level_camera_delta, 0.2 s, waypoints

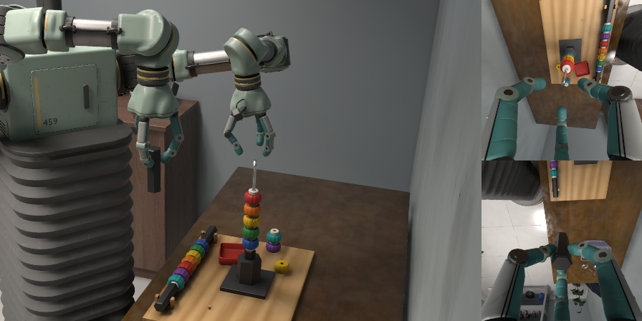R -150 461 1129, 0 100 0, 67 0 -75, 21, tips 0 -19 146, 17 9 146, -15 9 147. L 57 528 1385, 15 99 3, -97 15 -19, 58, tips 0 37 147, 32 -19 147, -32 -19 147. Base. Camera 925, 2 38 93, 100 -5 0

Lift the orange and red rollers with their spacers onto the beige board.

R501500500500500500485t500509496i490494495m509492495 L500523501500502500499t500499500i499500500m500500500 B500500500
